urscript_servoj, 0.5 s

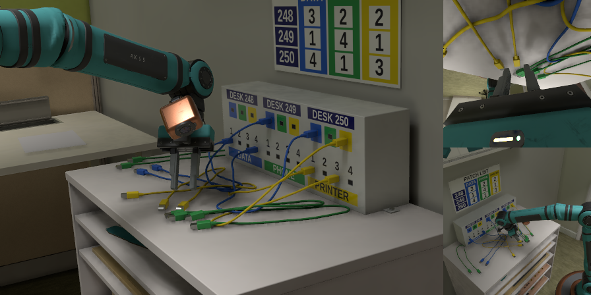R joints -8 10 99 -12 96 155, 652 35 48, -40 -27 -88, 56 -83 0, 28. Camera -194 -963 436, 67 70 -24, 71 -70 -6
servoj([-0.1381, 0.1797, 1.7297, -0.2135, 1.6802, 2.7101])
rq_move(189)

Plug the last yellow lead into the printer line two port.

servoj([-0.1338, 0.1799, 1.7617, -0.2142, 1.6509, 2.7129])
rq_move(188)
